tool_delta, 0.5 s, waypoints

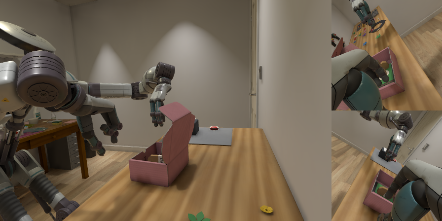R -176 172 562, 13 96 23, 43 -26 87, 21, tips 21 29 154, 23 87 155, 9 55 93. L -37 193 932, 7 100 -2, 24 1 97, 69, tips 21 -13 153, 30 -103 155, 6 -103 154. Base. Camera 351, -1 16 99, 100 6 0

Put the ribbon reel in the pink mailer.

R500500500500500500501t500500500i500500500m500500500 L424681496498501486501t500500500i500500500m500500500 B500500500
